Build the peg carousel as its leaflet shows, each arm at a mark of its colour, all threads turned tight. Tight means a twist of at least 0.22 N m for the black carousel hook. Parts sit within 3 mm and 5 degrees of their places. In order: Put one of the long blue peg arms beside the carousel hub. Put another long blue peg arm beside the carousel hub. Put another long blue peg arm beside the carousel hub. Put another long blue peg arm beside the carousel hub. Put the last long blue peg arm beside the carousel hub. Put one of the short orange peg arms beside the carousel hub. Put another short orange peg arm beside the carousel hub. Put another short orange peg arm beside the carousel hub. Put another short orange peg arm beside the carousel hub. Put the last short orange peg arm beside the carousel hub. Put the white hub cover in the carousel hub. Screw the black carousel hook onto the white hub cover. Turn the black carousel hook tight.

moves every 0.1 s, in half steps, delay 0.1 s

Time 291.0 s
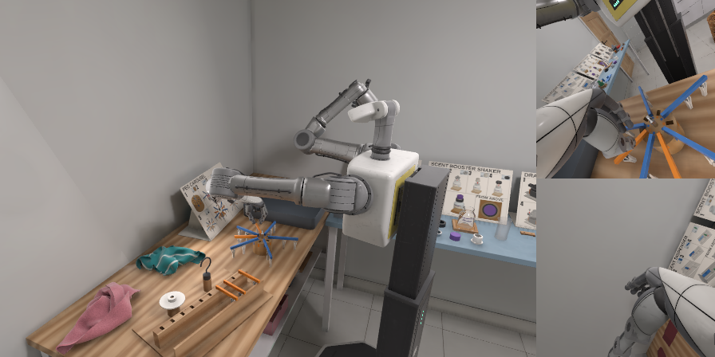C521 R606561699444492582573542554104t509490633i525612635m507613635r489613631e547606638 L486691599508599506400509498015t516465634i526434636m507434636r489456571e463612522

L467496368496586500500
L469500364496588502500
L469500364494588502500
L469500364494588502500
L469500364494588504500e498454462
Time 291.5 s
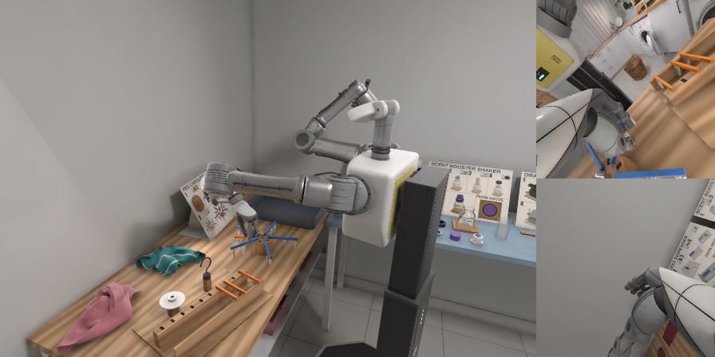C521 R606561699444492582573542554104t509490633i525612635m507613635r489613631e547606638 L477690564508600499429507570015t516465634i526434636m507434636r489456571e460604512

L469500364496588504500
L471498364496588504500
L471498362496586504500
L469498362496586504500
L469498366496586502500e514460405
